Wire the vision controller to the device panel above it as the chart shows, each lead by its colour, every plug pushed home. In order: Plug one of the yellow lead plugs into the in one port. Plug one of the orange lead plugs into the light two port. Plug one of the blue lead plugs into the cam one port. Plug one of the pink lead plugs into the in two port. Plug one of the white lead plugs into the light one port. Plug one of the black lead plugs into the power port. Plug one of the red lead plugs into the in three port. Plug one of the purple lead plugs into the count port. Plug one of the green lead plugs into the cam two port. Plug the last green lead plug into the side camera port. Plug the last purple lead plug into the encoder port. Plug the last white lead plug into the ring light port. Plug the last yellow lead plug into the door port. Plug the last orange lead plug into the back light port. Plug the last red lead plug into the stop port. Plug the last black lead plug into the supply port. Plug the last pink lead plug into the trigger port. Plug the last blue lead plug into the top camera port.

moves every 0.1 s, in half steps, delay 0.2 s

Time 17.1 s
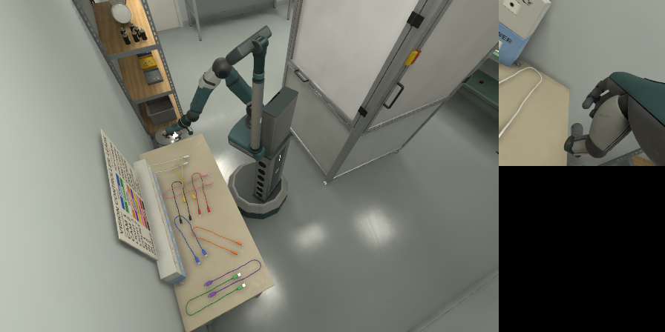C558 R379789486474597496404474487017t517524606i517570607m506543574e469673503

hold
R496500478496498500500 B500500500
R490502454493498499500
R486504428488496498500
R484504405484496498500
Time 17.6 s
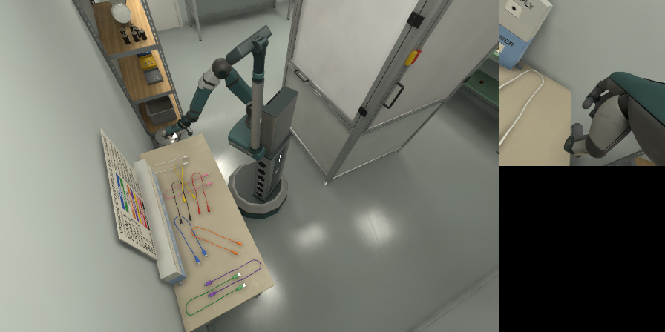C558 R378789482475597494404474486017t517524606i517570607m506543574e468673501

R489508392479496496500
R498514387476498494500
R510520384473500491500
R519526385470504490500
R528530387468506489500
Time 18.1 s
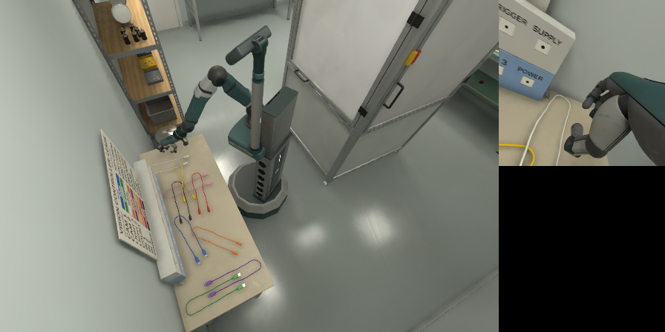C558 R376792453480595475403477489017t517524606i517570607m506543574e463678491

R533532388467506487500
R536534391469506487500
R539536394471504486500
R551538400473502485500
R558540408477500485500
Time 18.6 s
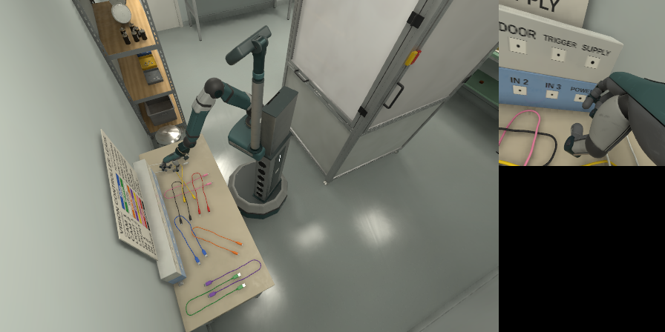C558 R385801424489586450401487499017t517524606i517570607m506543574e460686477

R567544419480498488500
R567544430483496490500
R558536445487496490500
R543524461491498493500
R524514480
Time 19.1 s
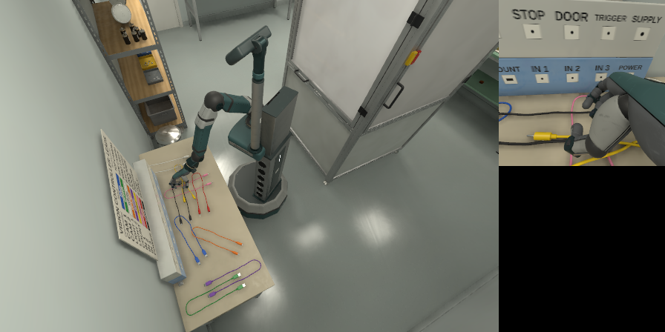C558 R401811403499577436400499499017t517524606i517570607m506543574e460694465

hold
hold
hold
R500506485501496502500t500502500i500498500
R499514470500494506500t501508498i501493498m500500498
R498520462499492507500t500503499i500498499m500500499
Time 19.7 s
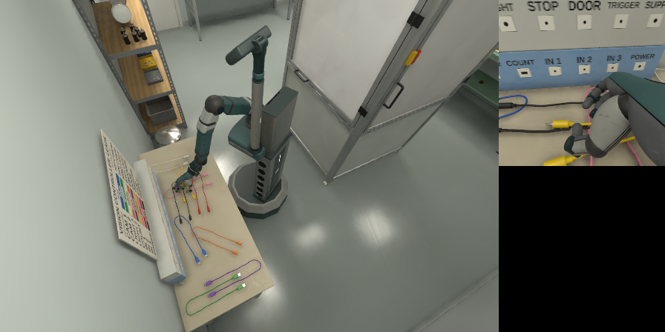C558 R404813400501576434400500499017t517524606i517570607m506543574e460696462

R499522466499492507500t501508497i501493497m500500498
R500524478t500499500i500499500m500500501
R501526491t500504499i501494499m500500499
R501522497t500498502i500500502m500500501
R500516500t500497502i499503502m500500502
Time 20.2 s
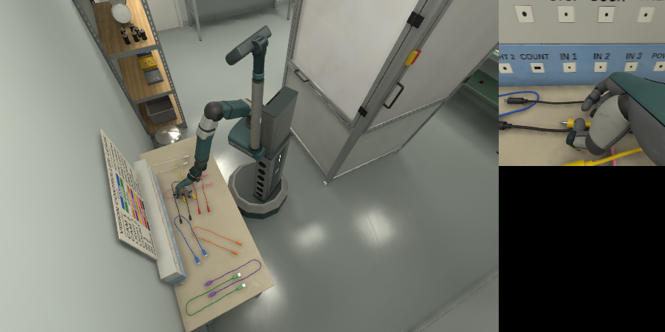C558 R404819392501575434400495493007t518531604i518563606m506543573e459704457

R501510502m500500502
hold
Rt499497501
Rt499496502
Rt498496502
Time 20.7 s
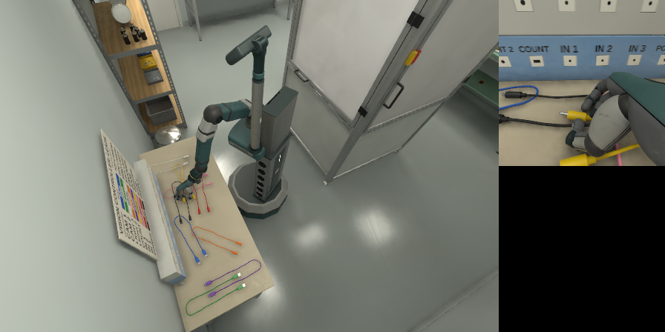C558 R404822392501575434400495493009t518530605i517566608m506543574e458706457

Rt498496502m500501501
Rt499502501i501495500
hold
Rt499502501i500495500
Rt499502501i500495500
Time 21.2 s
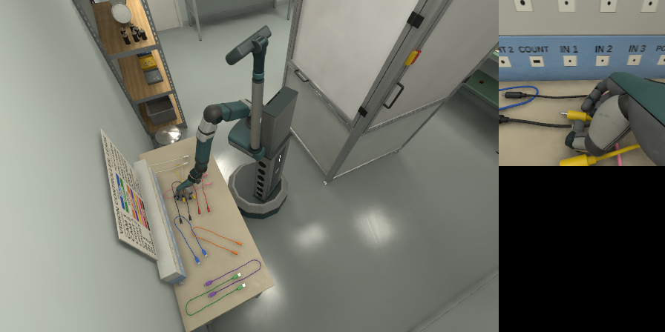C558 R404822392501575434400495493008t518530606i518563608m506544574e458705457

Rt499502500i500495500
Rt499503501i500499500
Rt499500500i500499499
Rt500501499i501497498m500500499
Rt499503498i501494497m500500497
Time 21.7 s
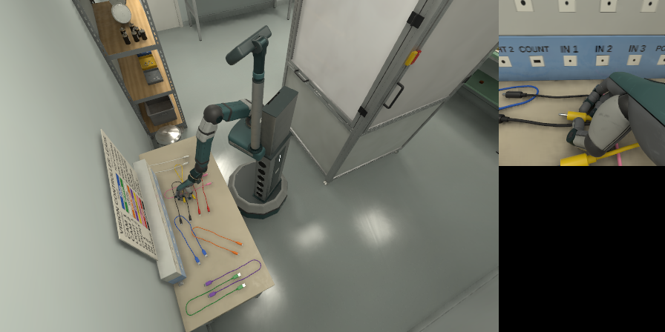C558 R404822392501575434400495493003t518533606i518559608m506544575e458705457

Rt499504499m500500497
Rt499504499m500500497
Rm500500497
Ri501495498m500500497
Rm500500497
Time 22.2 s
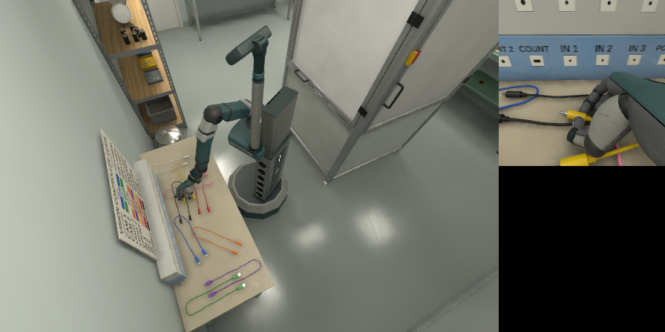C558 R404822392501575434400495493002t519534606i519557607m506544571e458706457

Rm500500497
R498500501t499506497i501493497m500500497
R498492501t500509496i502490495m500500497
R500482500m500500497
R500472500498500501500t500508496i502491496m500501498
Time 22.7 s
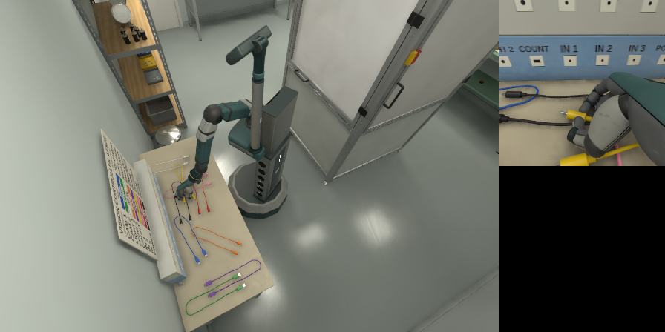C558 R404821392501575434400495493002t519534606i519557608m507544566e458705457

R501462502496502501500t499505498i500494498m500501498
R500454504491504504500i500495498
R499448507487504505500
R499444507481506507500
R497440508477508507500
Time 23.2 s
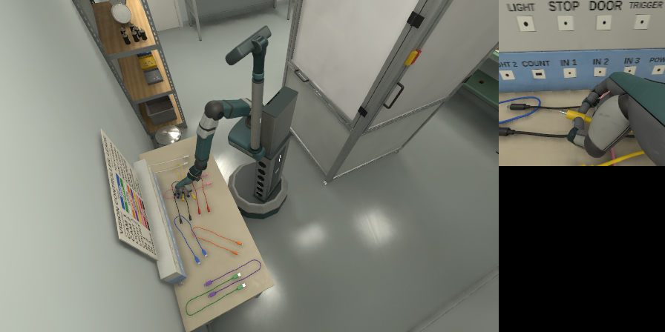C558 R404812393498572430400493495002t518534607i519556608m507545563e461698460

R497440510473510507500i501494497
R498442512469510508500i501495497
R496440510466508511500t500506497i501494497
R496442510466508511500t500507496i501493496
R496442510465506510500t500508495i501492495
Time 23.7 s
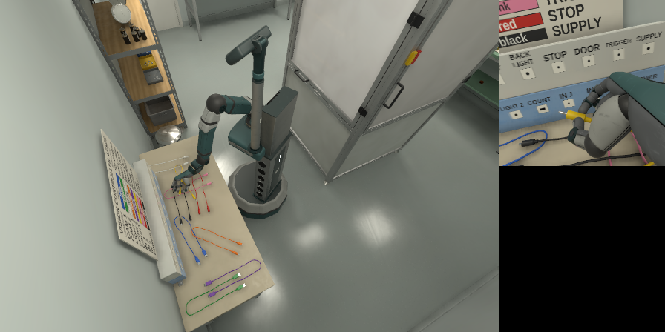C558 R403795395488553416401486505002t518534607i519556608m507545562e463693463

R496440510465506510500t500509495i501491495
R496440512465504510500t501510495i502490494
R496438512465504510500
R494434513465502510500
R495432515465502510500
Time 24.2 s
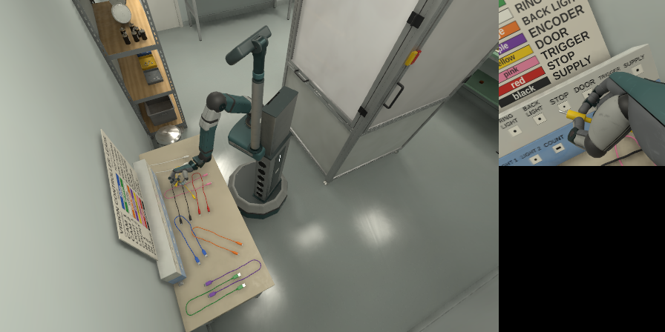C558 R401778398480523405403481516002t518534607i520556608m507545562e463692465

R497428519466500511500
R497426520466500511500
R497422520466498511500
R497420520466498511500
R497418520466496511500
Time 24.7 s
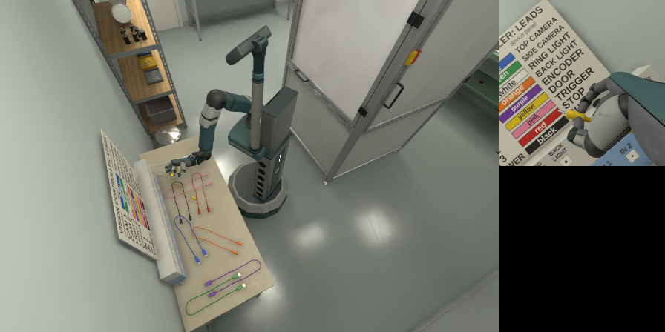C558 R400757402478491403405478524002t519534607i521556608m507545562e463689467

R498418522466496511500
R501418523468496513500
R502416527470496512500
R506414530472494511500
R509414533472494511500
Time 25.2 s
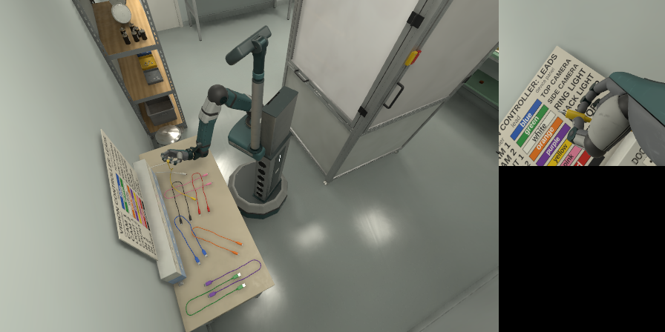C558 R400734408484460410407476527002t519534607i521556608m507545562e466685472

R511412534475496512500
R512410536477496511500
R513410538478496511500
R514410540478496511500
R516410539480496510500
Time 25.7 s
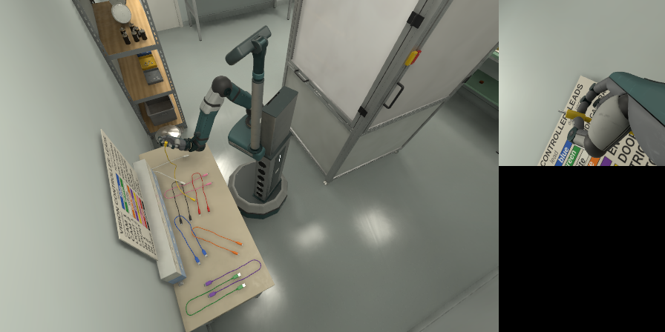C558 R404709417493439421408473529002t519534607i521556608m507545562e473676479

R516410539484496509500
R518410540486498508500
R521410541488498509500
R521412543490500508500
R521412543491500506500t501510495
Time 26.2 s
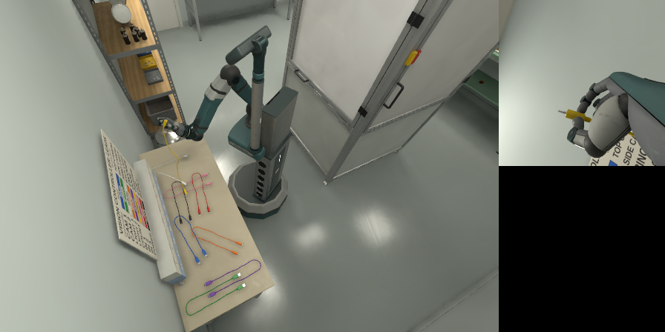C558 R409685428501428431409470530002t519534607i521556608m507545562e484668489

R523414541491500506500t501508496i499492495
R522418539t501506497i499494496
R519428531496500500500t500505497i499495497
R516438524499500496500
R512454513501498493500i501496498
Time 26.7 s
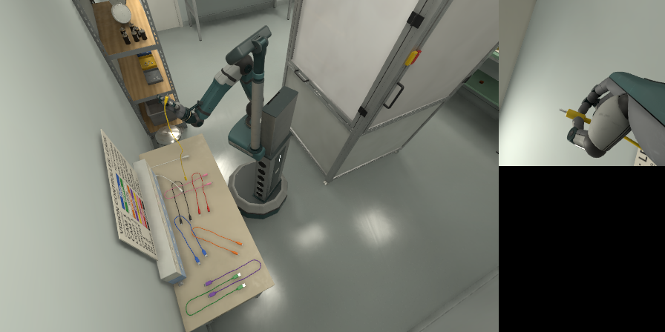C558 R415662439504424436411468532002t519534607i519556608m507545562e499662501

R508468503504498490500
R504480494507498486500
R503490486510496483500
R501496480513496480500i501495497
R500498478513496480500t500506497i501494496
